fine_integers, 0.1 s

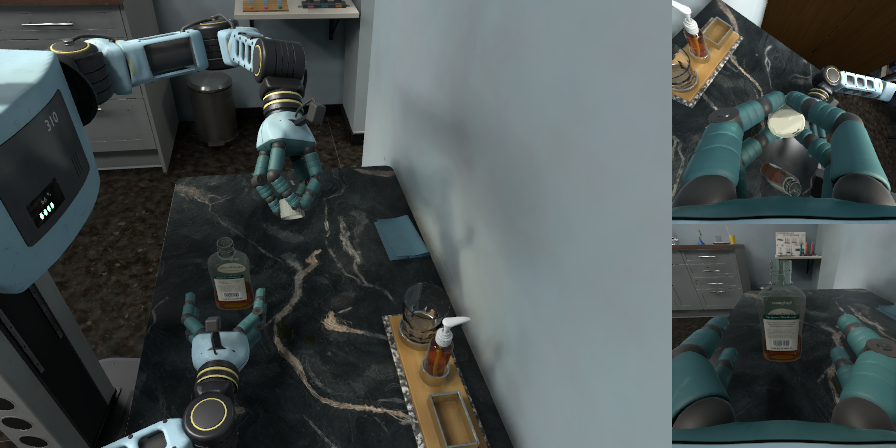R 349 -45 106, -11 99 -8, 99 11 0, 100, tips 18 -58 131, 19 58 131, -19 58 131, -19 -58 131. L 465 -8 301, 14 -73 -67, -79 -49 38, 0, tips 19 9 129, 19 -7 130, -19 -11 129, -19 15 130. Base. Camera 520 -533 717, 1 76 -65, 100 1 3
34945,-4468,10595,-11865,-13232,-10946,10016,1829,-5850,13112,1857,5786,13123,-1857,5774,13135,-1857,-5775,13130,46521,-833,30059,21727,-9902,6097,0,1936,890,12859,1857,-655,13021,-1857,-1148,12931,-1857,1534,13023,0,0,0

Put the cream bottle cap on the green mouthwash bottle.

34908,-4498,10447,-11895,-13261,-10918,10066,1808,-5870,13121,1857,5824,13114,-1857,5781,13155,-1857,-5749,13121,47474,-1099,29877,24603,-7095,4627,0,1826,-636,12093,1857,2094,11161,-1857,1401,11454,-1857,-1349,11433,-21,4,-1
